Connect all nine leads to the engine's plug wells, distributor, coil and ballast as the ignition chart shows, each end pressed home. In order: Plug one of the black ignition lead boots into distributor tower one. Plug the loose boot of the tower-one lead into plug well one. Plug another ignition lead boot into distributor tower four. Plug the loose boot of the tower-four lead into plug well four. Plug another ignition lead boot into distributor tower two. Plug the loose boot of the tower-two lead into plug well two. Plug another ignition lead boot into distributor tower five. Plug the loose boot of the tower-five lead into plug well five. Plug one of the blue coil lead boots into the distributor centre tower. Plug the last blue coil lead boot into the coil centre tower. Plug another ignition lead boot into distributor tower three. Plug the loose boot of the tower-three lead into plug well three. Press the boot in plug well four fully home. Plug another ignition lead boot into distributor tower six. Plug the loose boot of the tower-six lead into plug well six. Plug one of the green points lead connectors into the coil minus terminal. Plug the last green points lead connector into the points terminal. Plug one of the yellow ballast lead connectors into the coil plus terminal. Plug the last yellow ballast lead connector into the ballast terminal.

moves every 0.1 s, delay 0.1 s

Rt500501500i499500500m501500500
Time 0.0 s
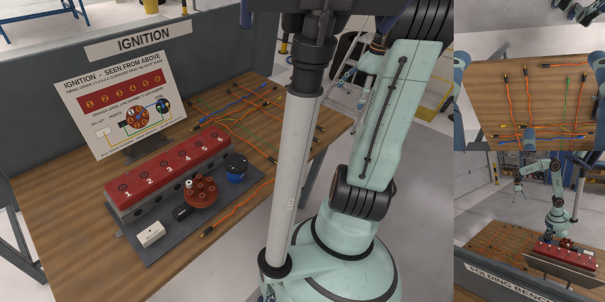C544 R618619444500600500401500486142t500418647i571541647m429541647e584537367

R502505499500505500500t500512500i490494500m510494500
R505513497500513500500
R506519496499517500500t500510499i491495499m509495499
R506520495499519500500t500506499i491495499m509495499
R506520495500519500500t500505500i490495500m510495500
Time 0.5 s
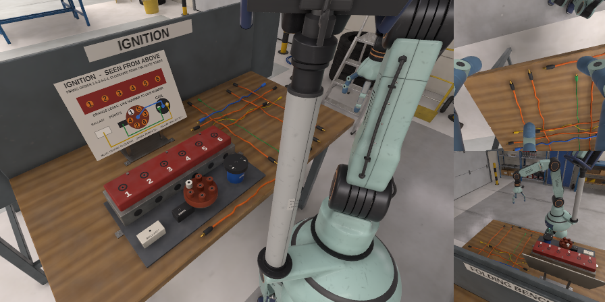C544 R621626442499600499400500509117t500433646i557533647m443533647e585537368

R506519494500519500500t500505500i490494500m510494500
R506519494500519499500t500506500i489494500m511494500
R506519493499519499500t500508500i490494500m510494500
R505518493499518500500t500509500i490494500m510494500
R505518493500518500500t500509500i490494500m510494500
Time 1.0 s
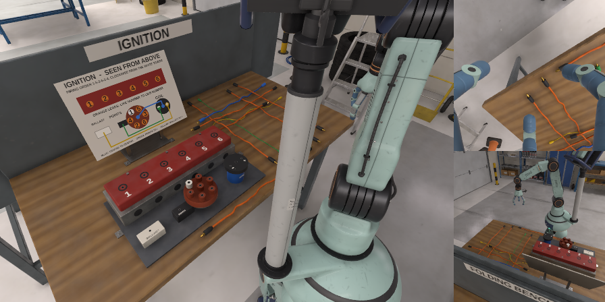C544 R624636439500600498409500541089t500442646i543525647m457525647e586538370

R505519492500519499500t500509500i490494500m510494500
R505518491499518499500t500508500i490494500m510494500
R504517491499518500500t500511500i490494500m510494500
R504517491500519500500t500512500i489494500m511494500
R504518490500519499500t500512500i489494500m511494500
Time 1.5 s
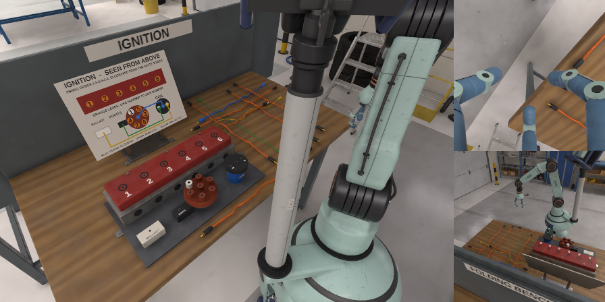C544 R626647434499600498431501573052t500459647i526515647m473515647e588539372

R503517490499518499500t500512500i491495500m509495500
R503517490499518499500t500512500i495497500m505497500
R503517490500518499500t500512500i497498500m503498500
R503516489500519499500t500504499i493496498m507496498
R503515488499519500500t500513494i480488489m520488489
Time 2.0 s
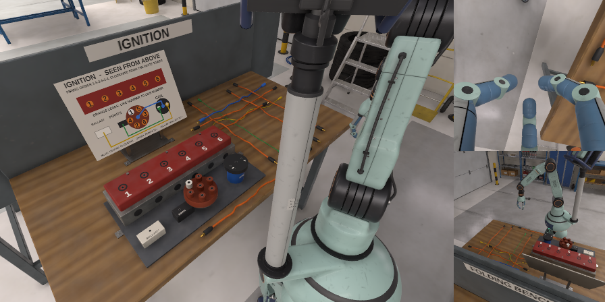C544 R628656428500600497461503592025t500477646i517510647m483510647e590539374

R502516488499518500500t500505498i494496497m506496497
R502516488500518499500t500512496i489494493m511494493
R501515487500519499500t500496502i506504503m494504503
R501514487499518499500t500495503i510507505m490507505
R501510491499513499500t500494504
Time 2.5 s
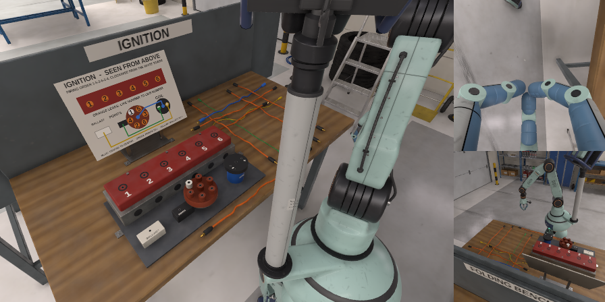C544 R629664422500600496492504600007t500484644i509504642m491504642e592540375

R500505496
R500501499
R500500500500500500500
hold
B500500503
B501502511
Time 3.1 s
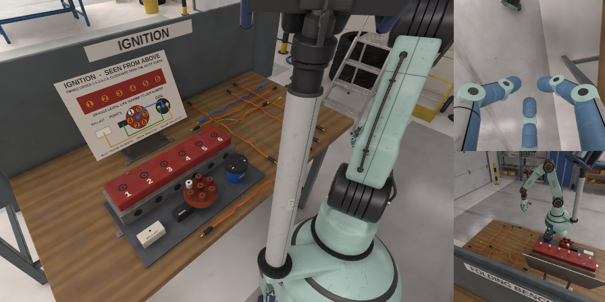C544 R629666420500600495500505600023t500480647i517510646m483510646e593540376

B503504523
B504506535
B505507545
B506508553
B507509561
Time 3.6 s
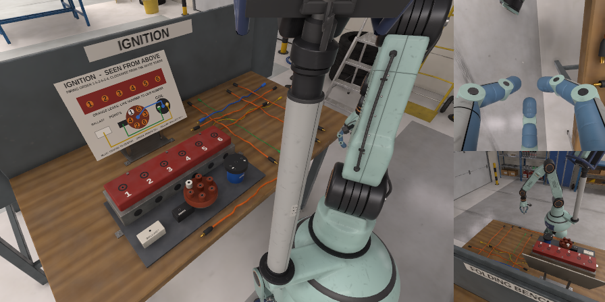C544 R617666427501600495488505599023t500480647i517510646m483510646e587540378

B508511568
B508512573
B508512576
B508512578
B509512577
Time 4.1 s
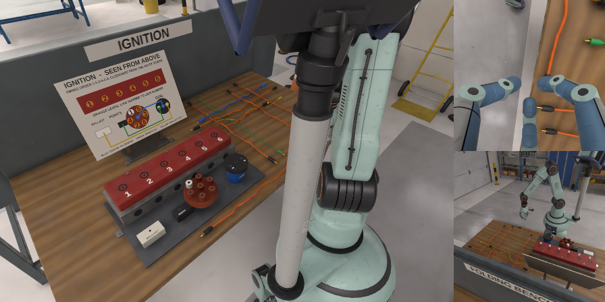C544 R588666437502600495462505592023t500480647i517510646m483510646e573540382

B508512574
B508512571
B507510564
B506509558
B505508550
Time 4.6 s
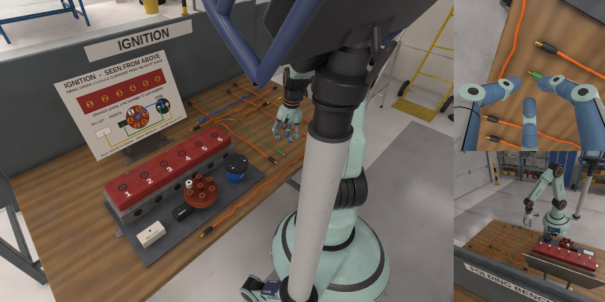C544 R555666439503600496437505578023t500480647i517510646m483510646e554540381

B505506539
B504504529
B502503517
hold
hold
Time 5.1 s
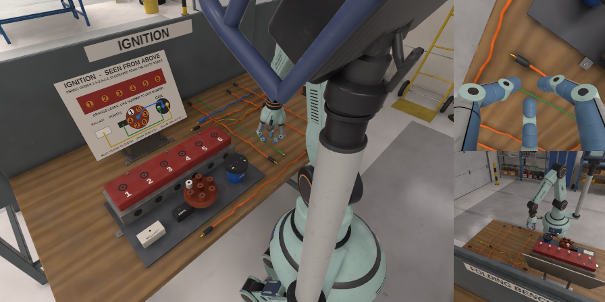C544 R544666437503600496430505571023t500480647i517510646m483510646e549540380

hold
hold
hold
hold
R501510500t500493500i507504500m493503500
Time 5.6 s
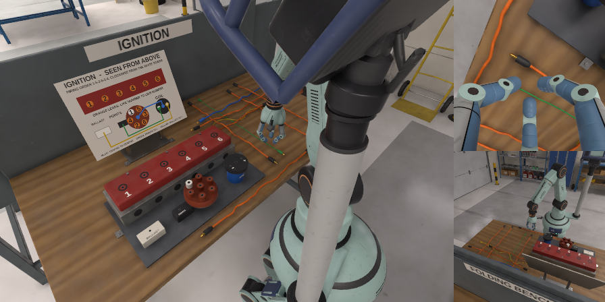C544 R544666437503600496430505571023t500480647i517510646m483510646e549540380

R503520501t500490500i509505500m491505500
R503523502500501500500t500492500
R503523501
R503523500
R503523501500501500500
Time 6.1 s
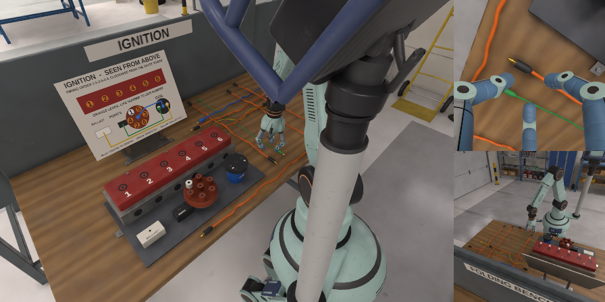C544 R546677437503600496431505572042t500471647i525515646m475515646e548544388

R502523501
R502521501
R502513500501500500500
R501504500
hold
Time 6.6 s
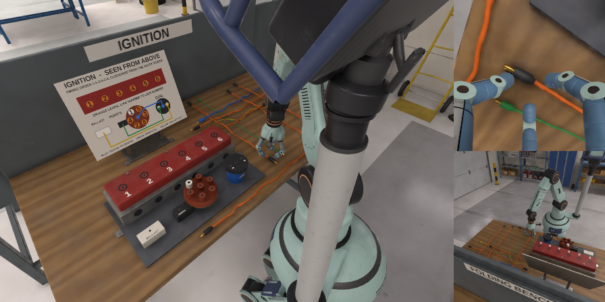C544 R547686438503600496431505573043t500470647i525515646m474515646e547549396

hold
R502506498
R504512496500501500500
R504513495
R503510496
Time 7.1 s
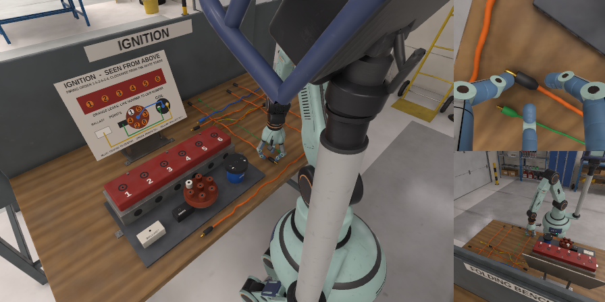C544 R548690437503600497432505573043t500470647i525515646m474515646e547550398

R503507497
R502506499
R501504499
hold
hold
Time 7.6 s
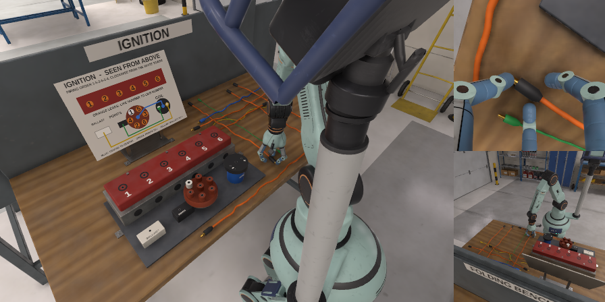C544 R549693436503600497432505573043t500470647i525515646m474515646e547552401

hold
Ri497498501m503498501
hold
Ri497498501m503498501
Ri497498501m504498501
Ri496498501m504498501
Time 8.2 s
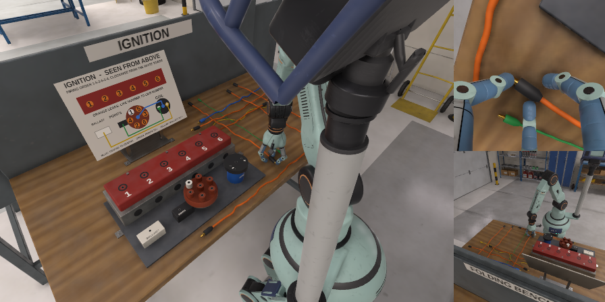C544 R549693436503600496432505573038t500471647i522513648m478513648e547552401

Ri496497500m505497500
Ri495497499m506497499
Ri494496499m506496499
Ri495497499m504497499
hold
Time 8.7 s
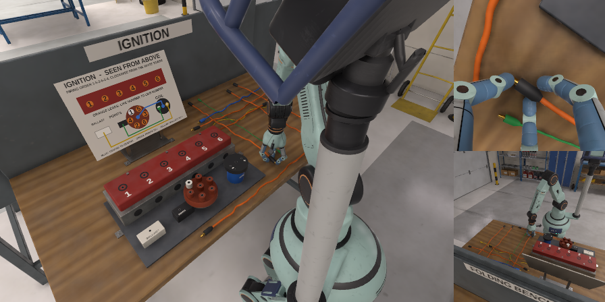C544 R549693436503600496432505573026t500471647i515509647m485508647e547552401

Ri497499499m502499499
Ri496498498m504499498
R499501500499500499500i494497498m505498498
R498501501495500496500i494497497m506498497
R498501502490500491500
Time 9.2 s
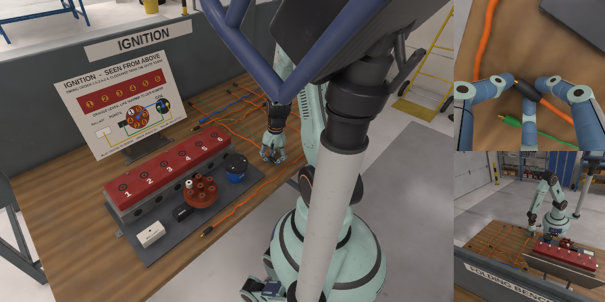C544 R549693435505600495432507573025t500470647i514508647m486508647e546552401

R498500502488500489500m506499498
R498500503487500488500i494499498
R498500503487500488500i494500498m506501499
R498500502488500488500
R498500502488500488500
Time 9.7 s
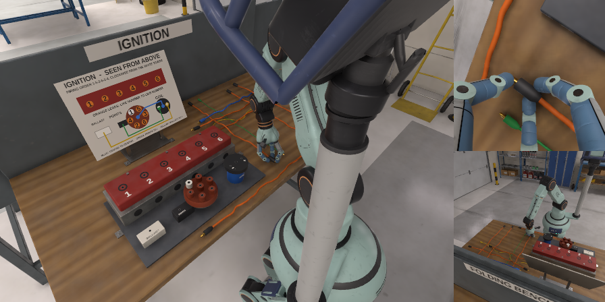C544 R548692436525593472437537568025t500470647i514507647m486508647e540559408

R498500502487500488500
R498501502487500488500
R498501502487500488500
R498501502488500488500
R498501502488499489500
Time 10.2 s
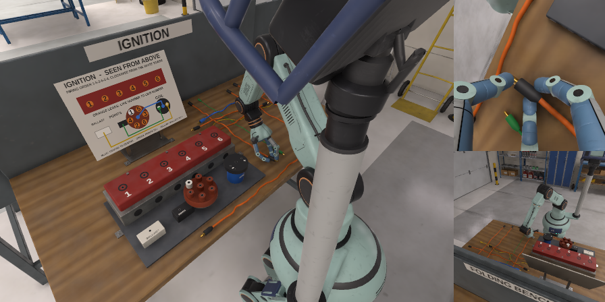C544 R548692437545575452449566555025t500470647i514507647m486509647e533572418

R498501502487500489500
R499502502487500488500
R499502501487500488500
R499501501488500489500
R499501500493500493500i504500501m496499500
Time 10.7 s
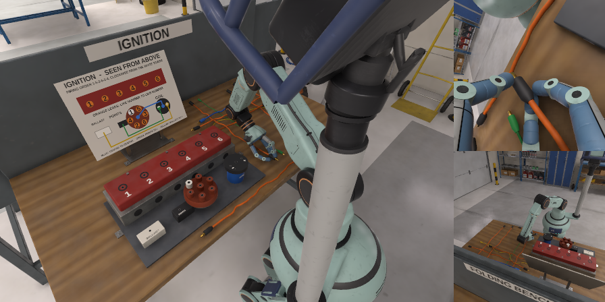C544 R547691437558551437465586537020t500470647i509507645m491509646e528590426

hold
Rm496499501
hold
hold
hold
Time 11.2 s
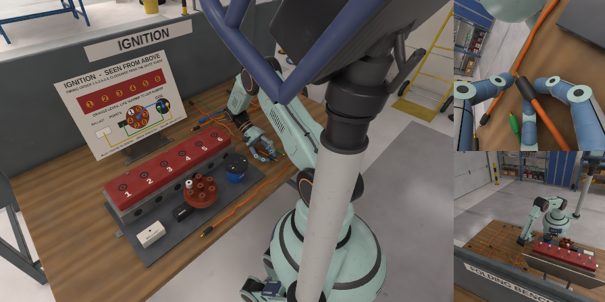C544 R547692437560546435469589534024t500470647i513507646m486508647e526595428

Rt500503502i498499501m502499500
hold
Rt500504501
Rt500507499i498500499m502499499
Rt500507499m503498499
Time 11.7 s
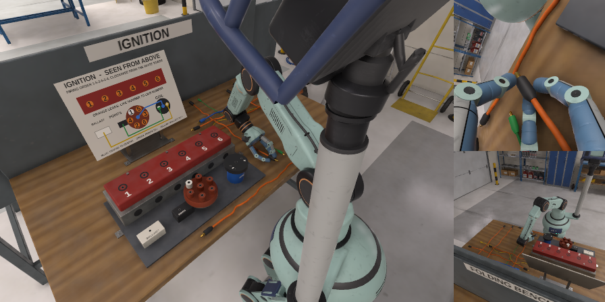C544 R547692437560546435469589534019t500475648i512507647m487507647e526595428

Rt500507499m504498498
Rt500507498i498500499m505498498
Rt500508497i498499498m505498497
Rt500509496i497498498
Rt500508496i496496498
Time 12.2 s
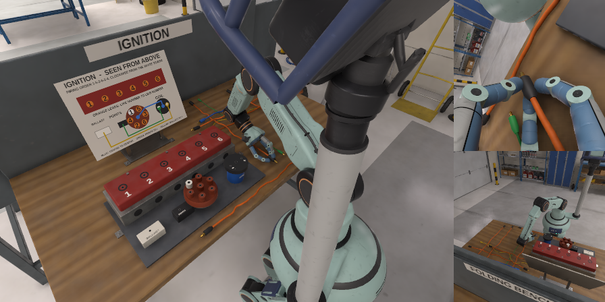C544 R547692437560546435469589534014t500484646i513509647m489507646e526595428

hold
hold
Rt500498501i498497499m499498501
R500495501t500503499i493495496m505495497
R500487501t500510496i486491492m512492493
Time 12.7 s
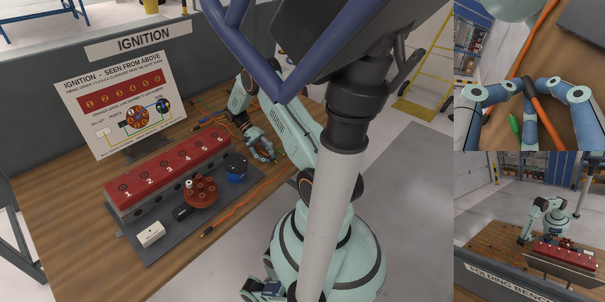C544 R547691437560546435469589533014t500483647i513508647m488507647e526594427

R502476502t500516492i481489488m519490488
R504465504502501500500i482489489m518491489
R507456507504503500500
R511452510505505501500i483488489m517490489
R515450511507507501500
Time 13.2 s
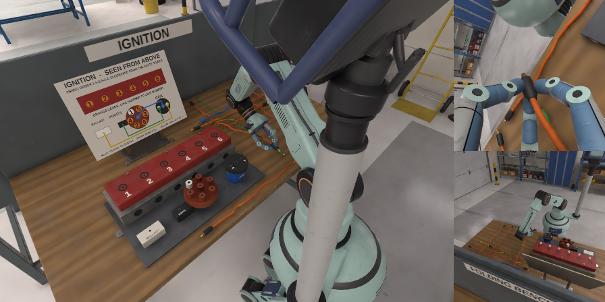C544 R550671440557550435470587540011t500485646i512508646m490507646e532579422

R518449510508507501500
R519448508508507501500
R520449506509508500500
R521449504510508500500
R521449502510508501500
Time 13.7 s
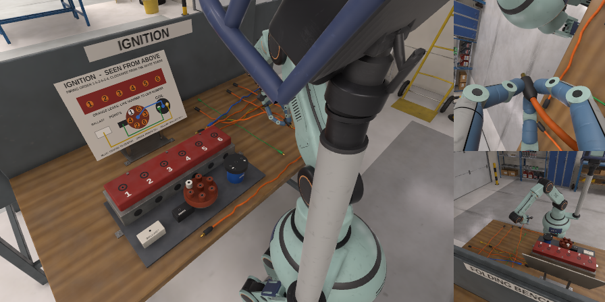C544 R559646444548561437475579556011t500485646i512508646m490507646e542564413

R521448501510508501500
R520449499510508500500
R519448498511507500500
R518448496512507501500
R516447495513507501500
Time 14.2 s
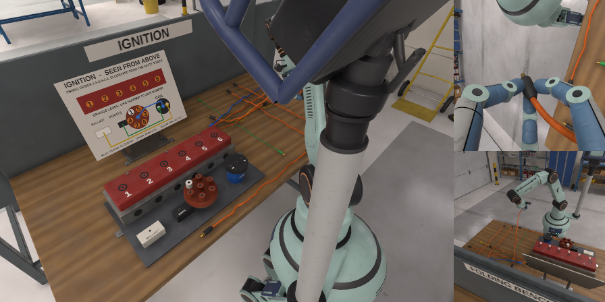C544 R570618444538574445483564575011t500485646i512508646m490507646e551549397

R514447494513507501500
R510446494514506501500
R506446492515505501500
R496448491516504502500
R483453491517501502500
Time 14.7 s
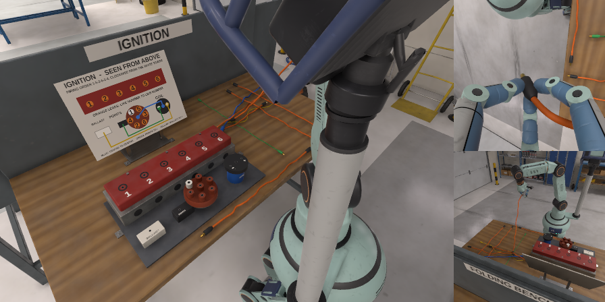C544 R575589441530588464491541591011t500485646i512508647m491507646e555539379

R468465492516498502500
R454483493513495503500
R449500494509493503500
R448511493506493503500
R449517491505493503500
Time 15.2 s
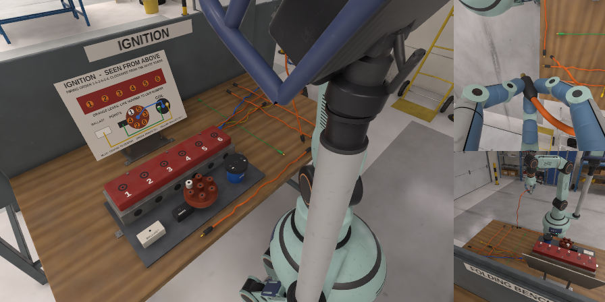C544 R551579437527596489481516597011t500485646i512508647m490507646e553535360

R450521489504492504500
R451524486503492504500
R453526484502493504500
R456527481502493504500
R458528479502493504500
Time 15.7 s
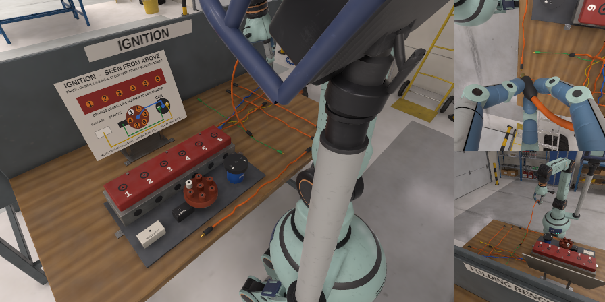C544 R527590430524597498469510594011t500485646i512508647m491507646e554534356

R459529477503493504500
R460530475503493504500
R462531474503493504500
R464532473503493504500
R465533472504493506500
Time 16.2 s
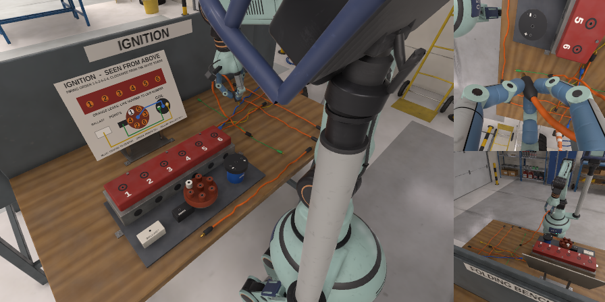C544 R506606417518598507456502590011t500485646i512508647m491507646e556534354

R466534472504493507500
R467535472504492507500
R467536472505492508500
R467536472505492510500
R468536471505492511500
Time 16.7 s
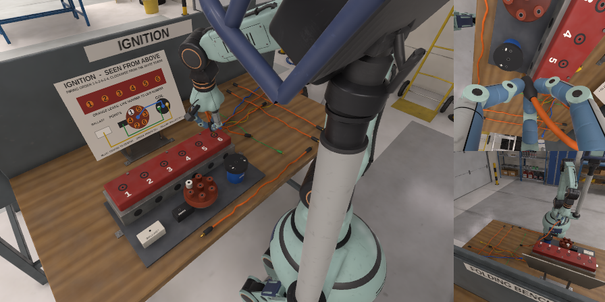C544 R487625403505598517445488583011t500485646i512508647m490507646e556534354

R470537471504491511500t500514492i483488489m516490490
R473538472503491512500
R476541474502492511500
R481544479500493509500
R488543487499495506500
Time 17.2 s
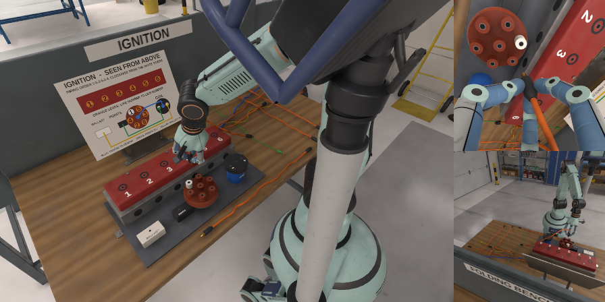C544 R471645388483596523437472572011t500485645i512508647m490507646e551535356

R494536495
R498524499499499501500
R500512500
hold
hold
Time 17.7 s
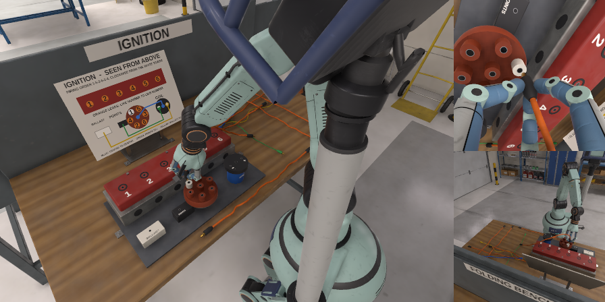C544 R468658386479595521436470571011t500485645i512508646m490506646e541537359

hold
hold
hold
hold
hold
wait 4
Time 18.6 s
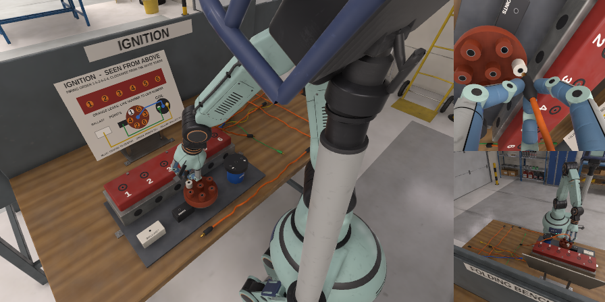C544 R468659386479595521436470571011t500485645i512508646m490506646e541537359

hold
hold
Ri484487489m516491489
hold
hold
hold
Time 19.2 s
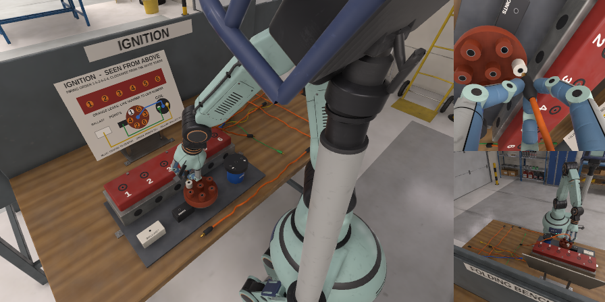C544 R468659386479595521436470571011t500485645i512507646m491506645e541537359

hold
hold
hold
hold
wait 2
R501505501502500499500
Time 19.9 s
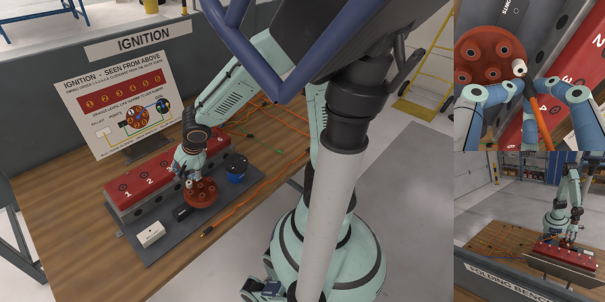C544 R468659386479595521436470571011t500485645i513507646m491506645e541537359

R502509501503500498500
R501508501
R500505501501500500500
R500505501t500515492i484489490m515491490
R500505500
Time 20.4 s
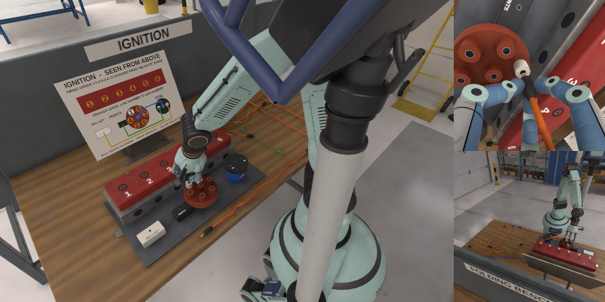C544 R469662387481595524436469570011t500485645i513507646m491506645e538538360

R500506500
R500506500
R501507500
R501509500
R500509500
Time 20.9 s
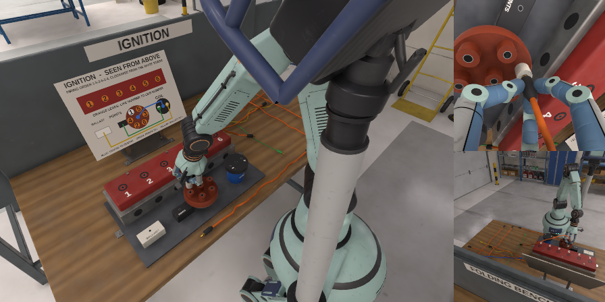C544 R469665387480595524436469570011t500485645i512507646m491507645e536539360

R500510500
R500512501
R500512501
Rt500511495i481488488m516488489
hold
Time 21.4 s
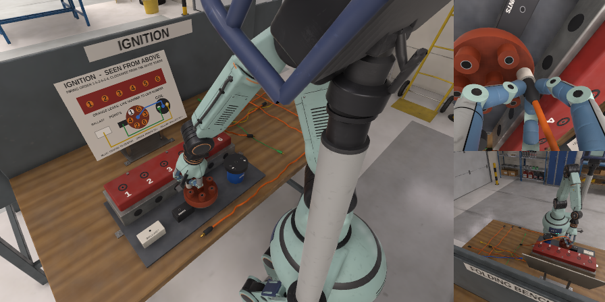C544 R469668387480595524436468570011t500488643i512509646m491509645e533540361

hold
R499504501
R499502501
R500500501
R500498501
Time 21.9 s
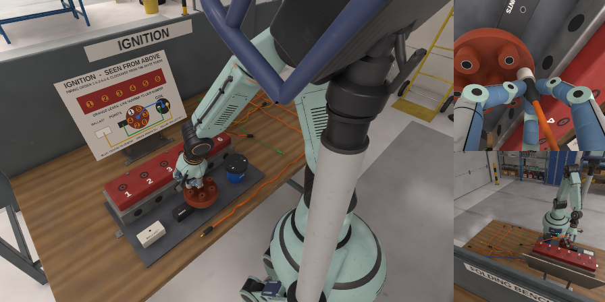C544 R469667387480595524436469570011t500487644i512509647m491508645e534540361

hold
Rm516489490
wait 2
Rt500506498i490494495m508494495
Rt500501500i499500500m500500499
Rt500498500i502501500m498501500
Rt500496500i503502500m497502500
Rt500496500i503502499m497502500
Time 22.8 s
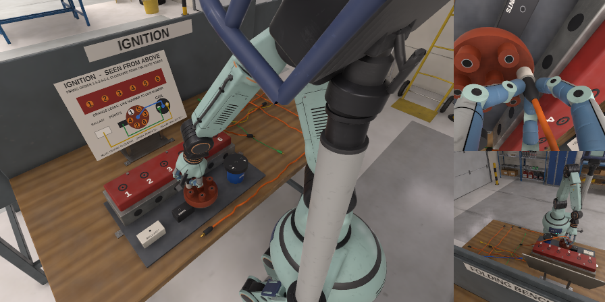C544 R469667387480595524436469570014t500485645i514510648m489509646e534539361

hold
Ri503501499m495502500
Rt500498501i502500500
R501497499t500498501i502500500m496501500
R503493496t500497501
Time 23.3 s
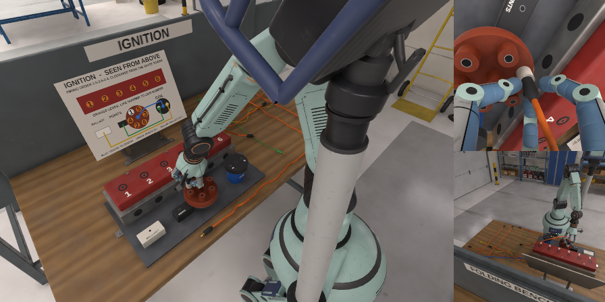C544 R469667387480595524436469570023t500481645i518511646m484511646e534539361

R505488493t500498501m498500501
R508482491
R509478490
R509477489
R507482491
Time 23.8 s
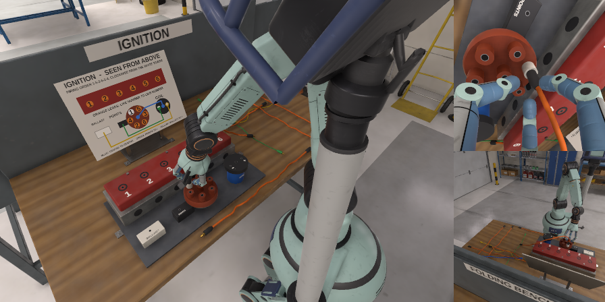C544 R473658382480595525436468570028t500478646i519511646m481511647e546536357

hold
R501499500
hold
R500500500
R503493497t500492500i507503500m494503500
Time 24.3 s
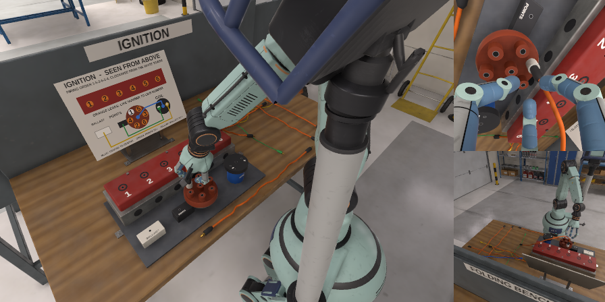C544 R474654381480595524436469570028t500478646i519511646m481511647e549535357

R508481493500499499500
R513473495499495497500i505503500
R515473504498490493500
R515480515498487490500
R512490525498485490500
